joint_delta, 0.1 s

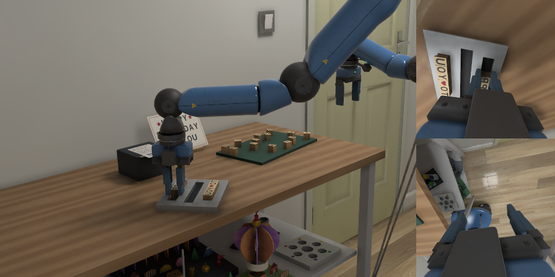R joints 9 21 89 0 -110 -9, 549 -291 98, 0 0 -100, 0 -100 0, 94. L joints 49 34 55 0 -90 78, 445 632 31, 0 0 -100, 80 60 0, 21. Torso joints 707. Base. Camera -536 1363 505, 73 -63 -27, -66 -75 -4

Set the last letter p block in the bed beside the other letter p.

R500500499500500500500 L500500499500501500515 B500500500
